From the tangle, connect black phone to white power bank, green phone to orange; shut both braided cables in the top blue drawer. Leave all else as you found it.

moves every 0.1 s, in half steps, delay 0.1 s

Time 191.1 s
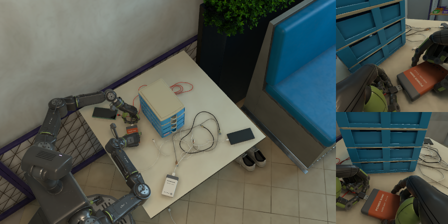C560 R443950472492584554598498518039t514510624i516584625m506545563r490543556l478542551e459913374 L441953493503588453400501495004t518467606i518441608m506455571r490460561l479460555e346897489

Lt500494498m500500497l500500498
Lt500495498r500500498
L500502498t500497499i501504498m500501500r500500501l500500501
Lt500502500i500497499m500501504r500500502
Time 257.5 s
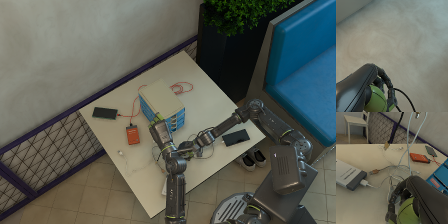C560 R514948432492595471404500528000t518538607i520550608m507545563r490543556l478542551e609892477 L486818424467551579520586453000t518455606i518441608m507455563r490457556l478458551e505852308

hold
hold
hold
hold
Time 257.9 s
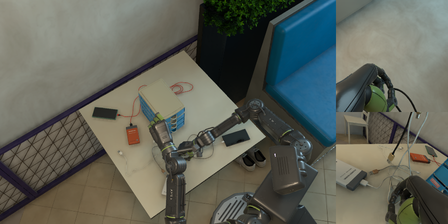C560 R514948432492595471404500528000t518538607i520550608m507545563r490543556l478542551e609892477 L486818424467551579520586453000t518455606i518441608m507455563r490457556l478458551e505852308

hold
hold
hold
hold
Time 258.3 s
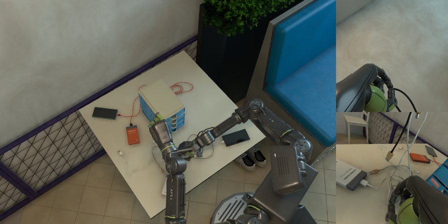C560 R514948432492595471404500528000t518538607i520550608m507545563r490543556l478542551e609892477 L486818424467551579520586453000t518455606i518441608m507455563r490457556l478458551e505852308

hold
hold
hold
hold
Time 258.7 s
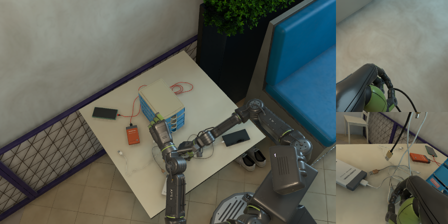C560 R514948432492595471404500528000t518538607i520550608m507545563r490543556l478542551e609892477 L486818424467551579520586453000t518455606i518441608m507455563r490457556l478458551e505852308

hold
R504498518
R504498538
R502500546 L510498500
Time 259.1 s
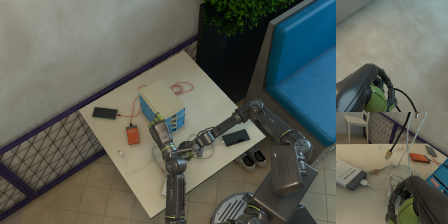C560 R515948433492595471404500528000t518538607i520550608m507545563r490543556l478542551e609892477 L486818424467551579520586453000t518455606i518441608m507455563r490457556l478458551e505852308

R502504540 L516498496
R504510534 L524500488498502500500
R506516530 L534502480496502498500
R508520526 L544502476496504498500
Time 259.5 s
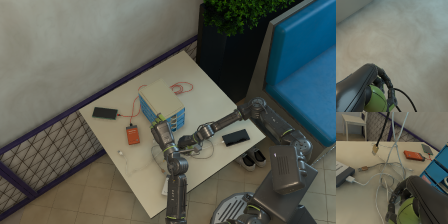C560 R515950442492595471404500528000t518538607i520550608m507545563r490543556l478542551e613892479 L489818423467551579520586452000t518455606i518441608m507455563r490457556l478458551e505852307

R508518524e508502504 L550504474496504498500
R506510516t500504496i500497496m500500502r500499502l500499501 L550508472494504498500e510496472
Rt499502498i499502498m500499507r500499504l501498505 L548512472494504498500e510498472
Rt499487499i497518499m500498508r500498508 L544520472494504498500e510502472
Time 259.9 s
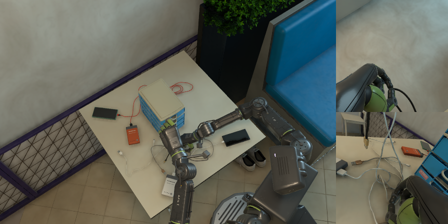C560 R516954447492595470404500528000t518538607i520550608m507545563r490542556l478542551e614892480 L498820417470555578520584449000t518455606i518441608m507455563r490457556l478458551e507852301

Rt499486500i497519500m500499506r500499505l501498507 L540526474492502498500
Rt500486501i498516501l500499504 L538530474492502496500
R502496500t500494500i499506500m500501504r500500502 L538534474492502496500
R502484500i500501500r500500502l500500501 L534536474492502498500
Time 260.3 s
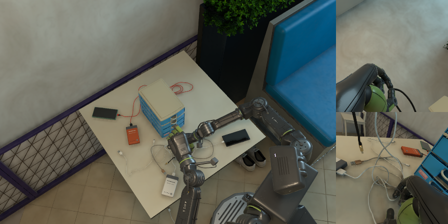C560 R516954447492595471404500528013t517527606i517567607m507543571r490541563l479539558e614892480 L505825412472558576520581445000t518455606i518441608m507455563r490457556l478458551e509853295

R504468498i500499500r500500502 L532534478492504498500
R510456498r500500502 L526530486
R518450496 L518526494496502498500
R522446496 L510522504
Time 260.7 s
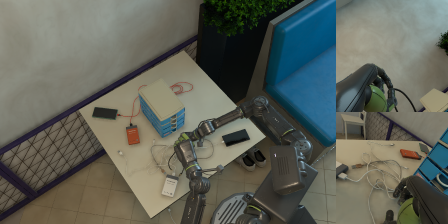C560 R516948447492595471404500528018t517524606i517570607m507544574r490540565l479539559e615890481 L512834406475563574521578441000t518455606i518441608m507455563r490457556l478458551e510856290

R522448496 L502520514498502500500
R514468498 L496516522
R506488498 L492512524498502500500
L492514526500502500500
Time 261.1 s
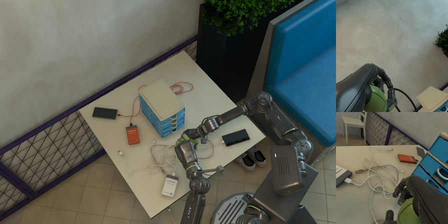C560 R520939446491595471404500528018t517524606i517569607m507544574r490540566l479539559e618885483 L513839409476564573520577440000t518455606i518441608m507455563r490457556l478458551e510858291

L492512524
L496506514500502500500
hold
hold
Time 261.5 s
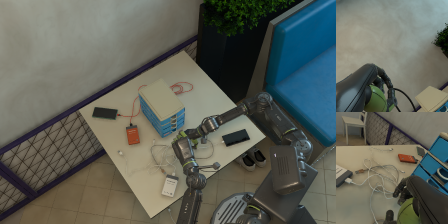C560 R520939446492595471404500528018t517524606i517569607m507544574r490540566l479539559e618885483 L511841413477564573520577439000t518455606i518441608m507455563r490457556l478458551e508858294

hold
hold
hold
hold
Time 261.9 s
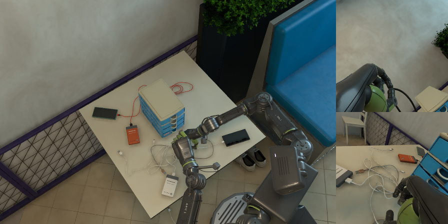C560 R520939446492595471404500528018t517524606i517569607m507544574r490540566l479539559e618885483 L511841413477564573520577439000t518455606i518441608m507455563r490457556l478458551e508858294

hold
hold
hold
hold
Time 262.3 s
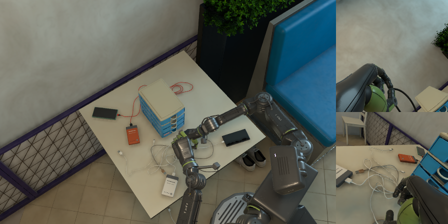C560 R520939446492595471404500528018t517524606i517569607m507544574r490540566l479539559e618885483 L511841413477564573520577439000t518455606i518441608m507455563r490457556l478458551e508858294

hold
R500486504508506514500t500505500i500495500 L502474496504498502500
R500474508516510526500 L502452492506498502500
R502468510518512530500e524508508 L504440490506498502500e506476502
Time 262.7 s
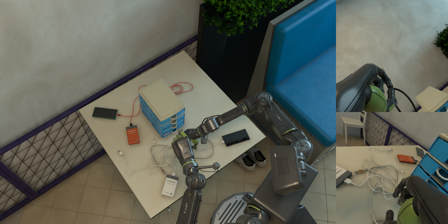C560 R520938446488595473405496530016t517525606i517568608m507544574r490540566l479539559e619886483 L510840413476563574520577440000t518455606i518441608m507455563r490457556l478458551e508858294

R500468510518512530500i500496500 L502442492504498502500
R498468510520512530500t500501500 L500442492504498502500
R498470508520512530500t500498500i500499500 L500444492506498502500
R498470510520512532500t500501499i500497499m500500499 L500442490506498502500
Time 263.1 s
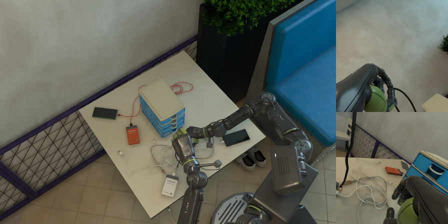C560 R518931449465593488411471535009t517529606i518563608m507544574r490540566l479539559e624889484 L510827411475560576519580443000t518455606i518441608m507455563r490457556l478458551e509853295

R500472510518512532500t500503500i500499500m499500500 L498442490506498502500
R500472508520512530500t500502499i500498499 L496444490506496502500
R498472508520512530500t501505499i501495498m500500497r500500498l500501498e502530492 L490448490506496502500
R496474508520512530500t501500500i500499500m501500500r500500501l501500500 L484448490504494502500
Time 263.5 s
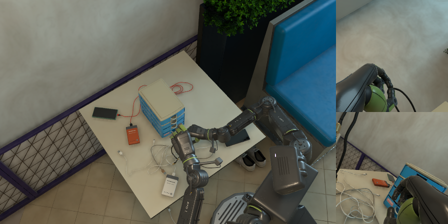C560 R517926451447585503422450537007t517530606i518561607m506544574r490540566l479539559e627897483 L509817409473557578519582446000t518455606i518441608m507455563r490457556l478458551e509850297

R496476508522512528500t501503499i501498499m500500499r500500499l500500499 L478450490504494502500e506480506
R498474508522512528500t500499501i499503501m500500502r500500501l500500501 L476450492504494502500
R498474508522512530500l500500501 L474452490504492502500
R496476508522514530500i499503501 L474452490504492502500
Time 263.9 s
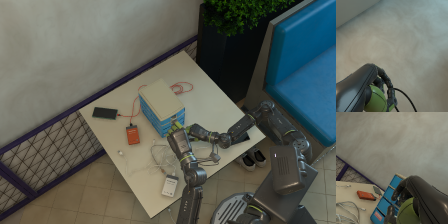C560 R515919454430568522440427532003t518533605i519559606m506544573r490540565l479539559e626903481 L504805407469554578521584450000t518455606i518441608m507455563r490457556l478458551e510846298

R496476510522514528500e488524484 L474452492504492502500
R496476510522512528500e486518486 L474452492502492502500
R496478508522512528500e486520484 L476454492502492502500
R494480512520512526500e484520484 L486470494
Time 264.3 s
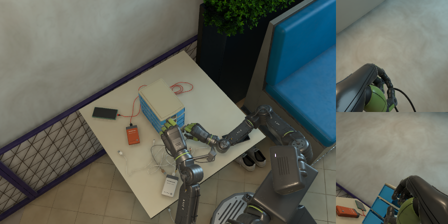C560 R513913457420547538460412524006t518532606i518562607m506544574r490540566l479539560e624909478 L497795405464552577522585453000t518455606i518441608m507455563r490457556l478458551e511842301

R490478518518510524500e484512486
R486486526514508518500e486504492
R480490534508504512500
R474494542504502506500
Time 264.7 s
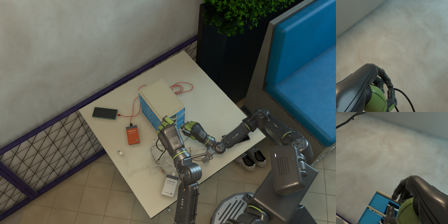C560 R511909461417527549477404514006t518532606i518562607m506544574r490540566l479539560e621912475 L495791405462551577523586454000t518455606i518441608m507455563r490457556l478458551e511841302

R474496544
R484498528
hold
hold
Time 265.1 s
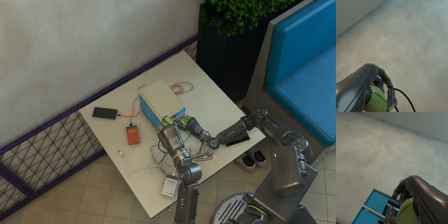C560 R505908469417524550480403512006t518532606i518562607m506544574r490540566l479539560e619911475 L495791405462551577523586454000t518455606i518441608m507455563r490457556l478458551e511841302

hold
hold
hold
hold
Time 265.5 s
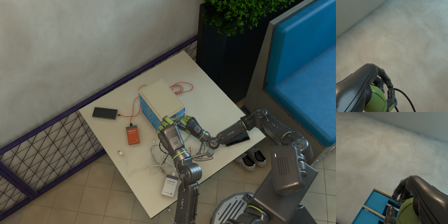C560 R505908469417524550480403512006t518532606i518562607m506544574r490540566l479539560e619911475 L495791405462551577523586454000t518455606i518441608m507455563r490457556l478458551e511841302

hold
L506496502
hold
hold
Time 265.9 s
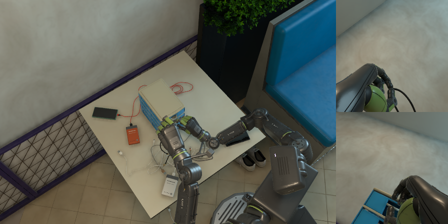C560 R505908469417524550480403512006t518532606i518562607m506544574r490540566l479539560e619911475 L495791405462551577523586454000t518455606i518441608m507455563r490457556l478458551e511841302

hold
hold
hold
hold
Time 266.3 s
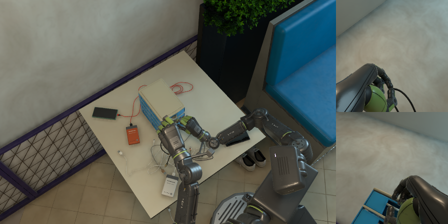C560 R505908469417524550480403512006t518532606i518562607m506544574r490540566l479539560e619911475 L495791405462551577523586454000t518455606i518441608m507455563r490457556l478458551e511841302

hold
hold
hold
hold
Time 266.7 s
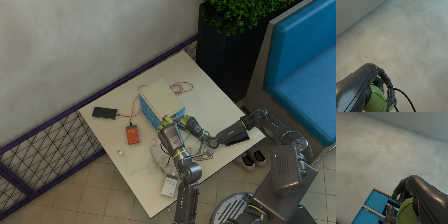C560 R505908469417524550480403512006t518532606i518562607m506544574r490540566l479539560e619911475 L495791405462551577523586454000t518455606i518441608m507455563r490457556l478458551e511841302

hold
hold
hold
hold
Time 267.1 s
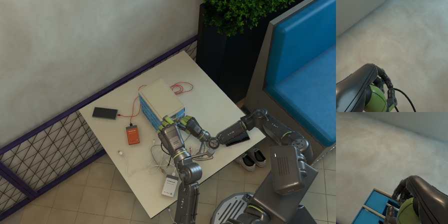C560 R505908469417524550480403512006t518532606i518562607m506544574r490540566l479539560e619911475 L495791405462551577523586454000t518455606i518441608m507455563r490457556l478458551e511841302

hold
hold
R502496504
R498496516
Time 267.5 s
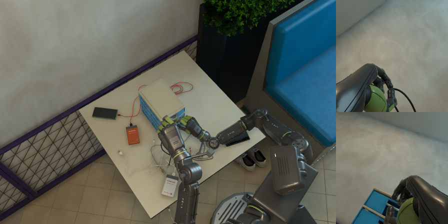C560 R505908469417524550480403512006t518532606i518562607m506544574r490540566l479539560e619911475 L495791405462551577523586454000t518455606i518441608m507455563r490457556l478458551e511841302

R496496530 L504498500
R494498534
R492498530
R492498524e494488504
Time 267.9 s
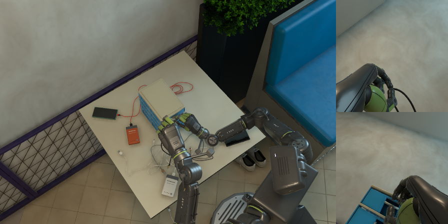C560 R504908474417524550480403512006t518532606i518562607m506544574r490540566l479539560e619910475 L495791405462551577523586454000t518455606i518441608m507455563r490457556l478458551e511841302

R492496516
R496498510
hold
R502498502i500500501
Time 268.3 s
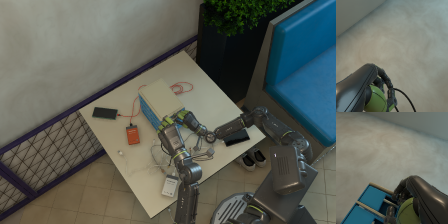C560 R502908477417524550480403512006t518532606i518562607m506544574r490540566l479539560e618908476 L495791405462551577523586454000t518455606i518441608m507455563r490457556l478458551e511841302

Rt500505500i501496501
hold
Ri500495500
Ri500495500
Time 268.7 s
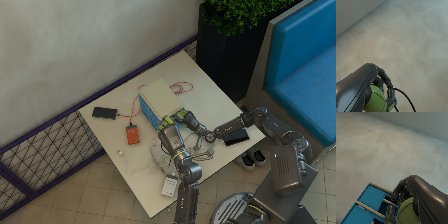C560 R502908478417524550480403512001t518535606i519559608m506544574r490540566l479539560e618908476 L495791405462551577523586454000t518455606i518441608m507455563r490457556l478458551e511841302

Rt500497500i500495500
Ri501495500
Rt500500499i500498499
Rt501509496i502492495m500500498r500500498l500500498
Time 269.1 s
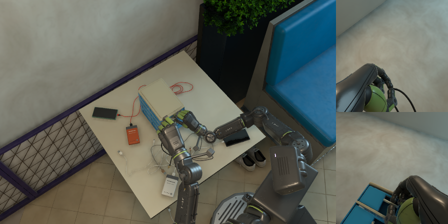C560 R502908478417524550480403512000t518535606i519555608m506544574r490540566l479539560e618908476 L495791405462551577523586454000t518455606i518441608m507455563r490457556l478458551e511841302

Rt502516492i503488491m500500497r500500497l501500497
Rt502516491i503487490m500500497
R504498498t501511495i502489493m500500497r500500497l501501497
R508498492t500505499i501494497m500500497r500500497
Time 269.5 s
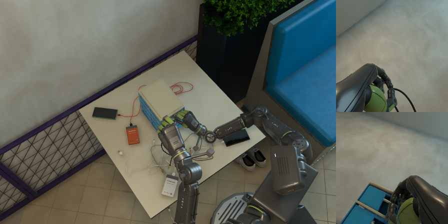C560 R502908478417524550480403512000t518538604i519552607m507544571r490540563l479539557e618908476 L495791405462551577523586454000t518455606i518441608m507455563r490457556l478458551e511841302

R512496484m500500497l500500498
R518496474m500500497r500500497l500500498
R524498466m500500497l500500498
R532498456
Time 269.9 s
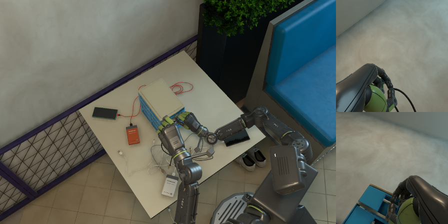C560 R503908475417524550480403513000t518538605i519552608m507544568r490540561l479540555e619909476 L495791405462551577523586454000t518455606i518441608m507455563r490457556l478458551e511841302

R536498450t501505497m500500497r500501498l500501498e512510500
R538498446m500500497e510510498
R540498444t501507497i502492496m500501498r500501498e508512496
R540498442m500501498r499501499l500501499e506514494
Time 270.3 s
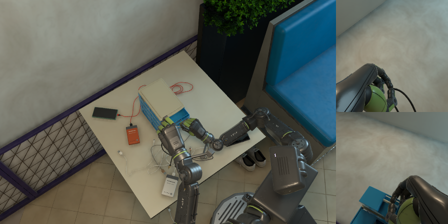C560 R510908466417524550479403512000t518538605i519552608m507544565r490541558l479540552e622912476 L495791405462551577523586454000t518455606i518441608m507455563r490457556l478458551e511841302

R540498444i501492495r499501499
R536498446t499508496i497490492r499501499
R532498452t499510495i497489491r500501499
R528496460t500512494i498487490r500501499
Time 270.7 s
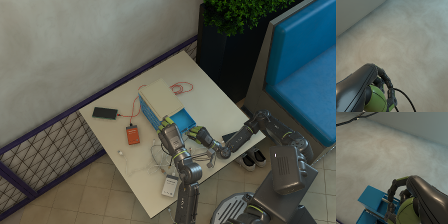C560 R519908452417524551479403513000t520538605i524552609m507545562r490542556l478542551e623915474 L495791405462551577523586454000t518455606i518441608m507455563r490457556l478458551e511841302

R524496470t501513493i501486489e498506494
R520498474t501509496i502490494e496504496
R518498478t501506497i502493495
R512498486
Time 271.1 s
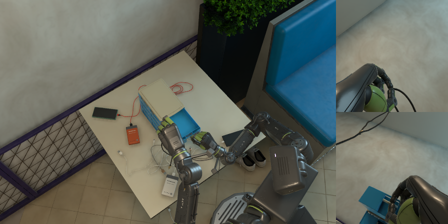C560 R524908445417524550479403512000t518538606i519552608m507545562r490543556l478542551e623917472 L495791405462551577523586454000t518455606i518441608m507455563r490457556l478458551e511841302

hold
Rt500508496i499490492
Rt499510495i498489491
Rt500511494i500487490
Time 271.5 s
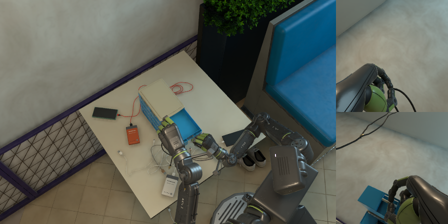C560 R525908443417524550479403513000t520538605i523552608m507545562r490543556l478542551e623918472 L495791405462551577523586454000t518455606i518441608m507455563r490457556l478458551e511841302

Rt500507497i501492495
Rt501506498
Rt501503499i501496498 L504490500502502500500
Rt500500499i500499500 L502476500504504498500
